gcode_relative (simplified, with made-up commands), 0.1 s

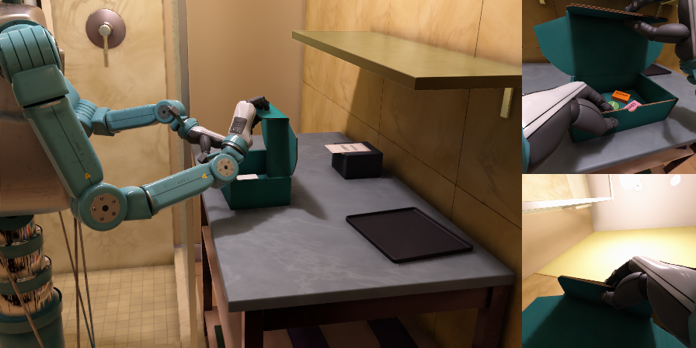R 591 -144 219, 85 52 -4, 5 -1 100, 0, tips 15 42 124, 22 54 125, 4 55 126. L 508 -63 53, -14 -69 -71, -98 20 0, 0, tips 16 -42 124, 21 -55 125, 4 -56 125. Base. Camera -25 -1290 526, 45 83 -34, 88 -47 1

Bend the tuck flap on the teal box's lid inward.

T1 G91 G1 X0.5 Y-0.3 Z2.6 A0.4 B2.4 C0.0 S0.0
T1 M100 (thumb) 0.5 -3.7 1.1
T1 M100 (index) 0.6 3.0 0.7
T1 M100 (middle) -0.2 2.3 0.7
T2 M100 (thumb) -0.5 3.2 1.1
T2 M100 (index) 0.0 -2.6 0.7
T2 M100 (middle) -0.1 -1.6 0.6
